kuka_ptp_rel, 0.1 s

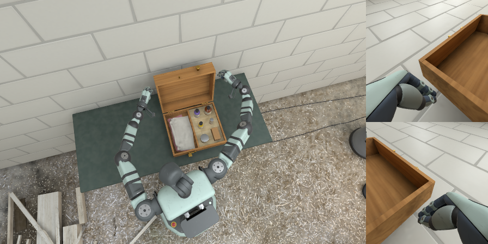R joints 87 70 60 39 -48 -38 -56, 605 -572 1133, 79 26 -56, 54 18 83, 0, tips 12 37 105, 18 44 106, 3 42 105, -10 42 102. L joints 95 4 60 52 -22 5 -69, 721 -124 1138, 57 -59 -57, -40 41 -82, 0, tips 11 -34 105, 18 -41 105, 3 -42 105, -11 -42 102. Torso joints 784. Base. Camera -25 29 2484, 32 -16 -94, -48 -88 -1

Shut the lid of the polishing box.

R: PTP_REL {A1 0.39, A2 0.14, A3 -0.44, A4 0.41, A5 0.08, A6 0.21, A7 -0.14}
L: PTP_REL {A1 -0.03, A2 -0.04, A3 0.00, A4 -0.09, A5 0.01, A6 -0.05, A7 0.02}
